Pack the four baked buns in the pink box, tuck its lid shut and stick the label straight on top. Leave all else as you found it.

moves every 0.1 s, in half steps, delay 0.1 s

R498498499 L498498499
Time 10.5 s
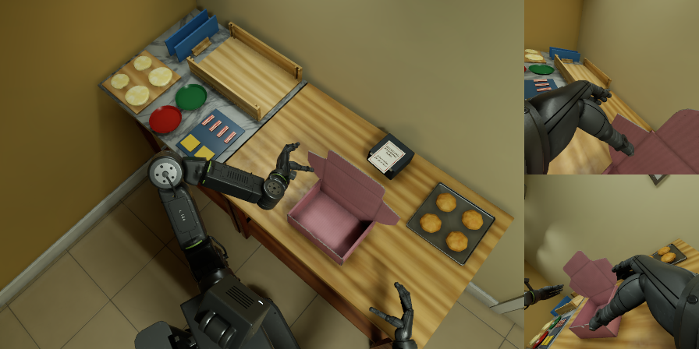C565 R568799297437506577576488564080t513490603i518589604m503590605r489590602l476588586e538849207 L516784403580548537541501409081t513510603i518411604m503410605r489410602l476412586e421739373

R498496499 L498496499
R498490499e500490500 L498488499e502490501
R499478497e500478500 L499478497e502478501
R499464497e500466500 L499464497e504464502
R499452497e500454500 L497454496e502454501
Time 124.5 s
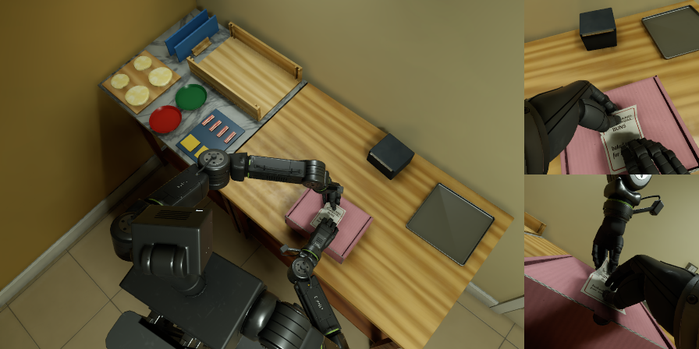C565 R531823360526575560553437556007t513532603i517552605m504553605r490553602l476555592e534797250 L541817373511581443452454425000t513467604i518458605m503457605r490462602l477460592e449762383

Rt498481503 L497498501t500498500i500502500
Rt498480503 L499496502t500501500i500499500m500499500r500499500l500499500
Rt498479503 L501494503i500498500r500498500l500498500
Rt497477503 L504492506t500502499i500495500m500498499r500497500l500497500
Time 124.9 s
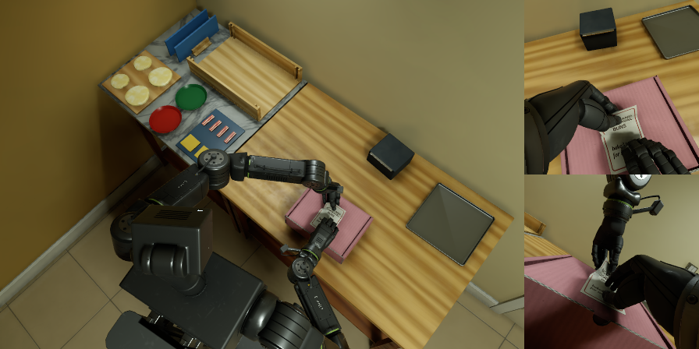C565 R531823360526575560553437556008t513532603i517552605m504553605r490553602l476555592e534797250 L541817374511581443452454425000t513468605i518458605m503456605r490462602l477460592e449762383

Rt497476503 L512490517t500502500i500496500m500497500r500497500l500497500
Rt497475503 L521488526501500498500t500505499i501490500m500493500r500494500l500494500
Rt497474503 L528482534506504492500t500511500i501482499m500488501r500485501l500482500
Rt497473503 L529474536513508486500t500517500i501475497m500484501r500482500l499482500
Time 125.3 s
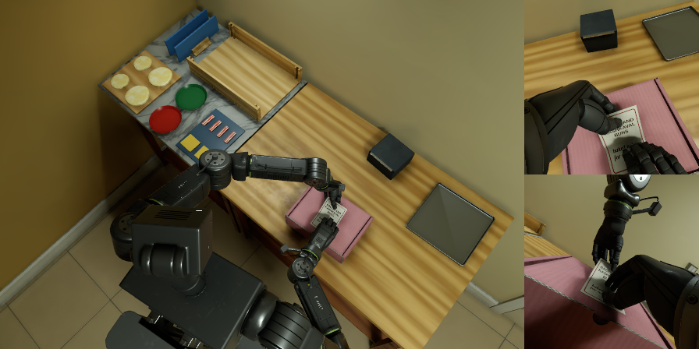C565 R531823360526575560553437556009t513531603i517552605m504553605r490553602l476555592e534797250 L542817375511582443452454425005t513472604i518457606m503453605r490458602l477456592e450761382

Rt497473503 L525474532519512480500t500518500i501468495m500482500r500481500l499482501
Rt497473502 L517480519523514476500t500516500i499480499m500486500r500482500l499482500
Rt497472502 L511486510527516473500t500508500i499492502m500489500r500488500l501487499e476498517
L505492504529516472500i499501503r500491500e470502521
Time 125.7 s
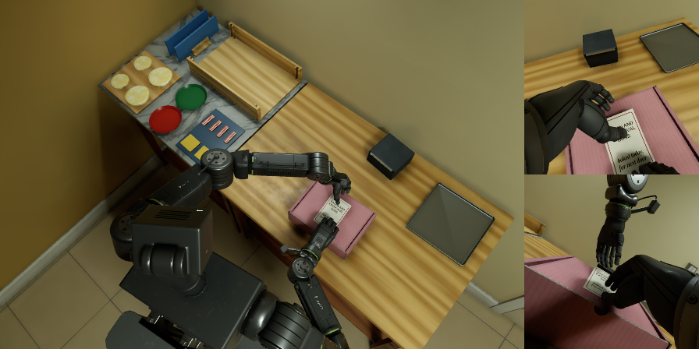C565 R531822360526575561553437556010t513529604i517552605m504553605r490553602l476555592e534797250 L547813381515585450444465425050t513491604i519425602m503433605r490435603l476432593e451759383

Rt496472501 L503496499530518470500l501498499e468506520
Rt496472501 L500500496531518468500
L499500493531520468500i500501500
L499502493531520468500
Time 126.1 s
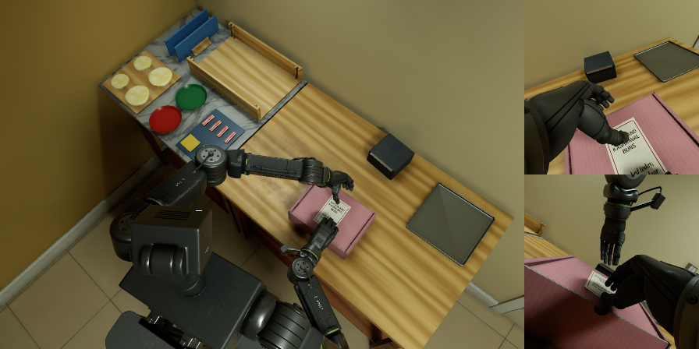C565 R531822360526575561553437556011t513528604i517552605m504553605r490553602l476555592e534797250 L548812382527590465432491427056t513495604i518426605m503427605r490426603l478428592e445761386

Rt496472501 L497504492529520467500
L498504490529520467500
L496506489529518467500
Rt496472501 L496504489530518470500
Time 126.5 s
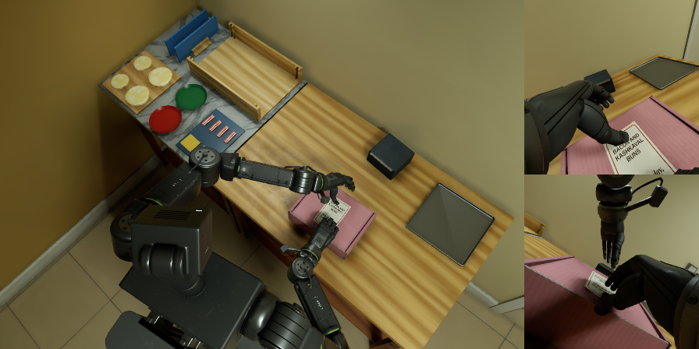C565 R531822360526575561553437556011t513528604i517552605m504553605r490553602l476555592e534797250 L548813381538589475425513435056t513495604i518426605m503427605r490426603l478428592e440765387

L495506491526516475500
Rt496471501 L497504492521512479500
L498504495513508486500
hold
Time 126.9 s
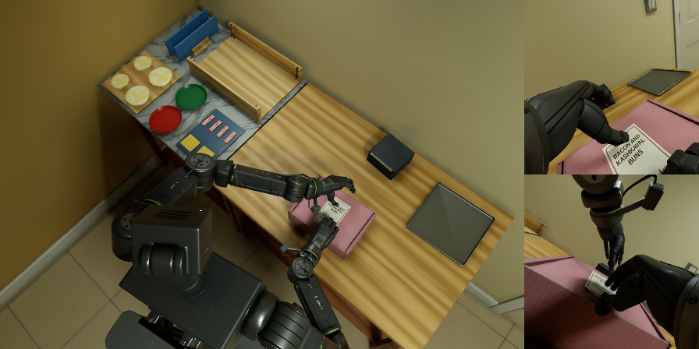C565 R531822360526575560553437556012t513528603i517552605m504553605r490553602l476555592e534797250 L549813380549586484423534446055t513495604i518426605m503427605r490426603l478428592e436772386

Rt495472502
hold
hold
Rt495471502
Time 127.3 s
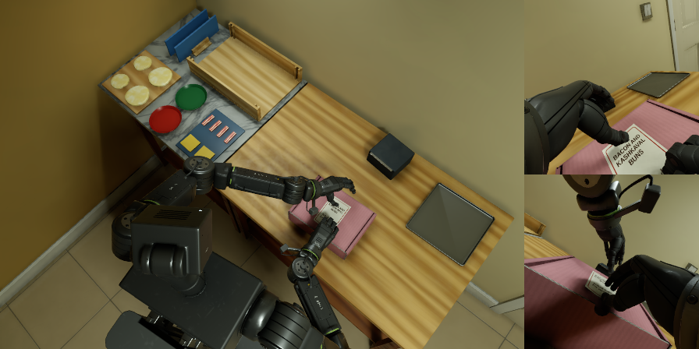C565 R531822360526575561553437556012t513528603i517552605m504553605r490553602l476555592e534797250 L549814380551585486423538448055t513495604i518426605m503427605r490426603l478428592e435773385

hold
L500500500
L503500499
hold
